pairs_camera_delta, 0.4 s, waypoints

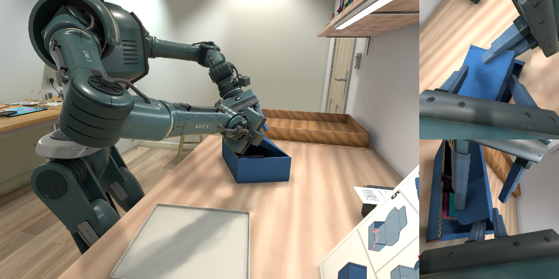R 138 -5 807, 49 18 85, 54 -83 -14, 15. L 125 -19 837, 43 89 -13, -89 40 -20, 80. Base. Camera 345, 2 -96 -28

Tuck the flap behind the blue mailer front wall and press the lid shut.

R: position x=-10 y=+21 z=+5 rotation rx=+1.7 ry=+3.4 rz=-11.4 grip=-1 | L: position x=-4 y=+17 z=+4 rotation rx=-0.2 ry=+0.0 rz=-0.5 grip=-1 | base forward=+0 left=+0 turn_left=+0.0
